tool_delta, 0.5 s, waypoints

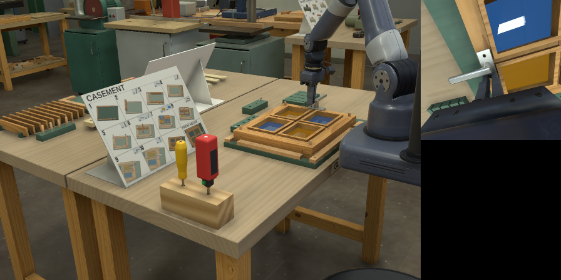R 362 550 1720, -3 100 2, -61 0 -79, 8. Base. Camera 642, -2 38 93, 100 4 0

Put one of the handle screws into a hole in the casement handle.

R501500509500500500492 B500500500
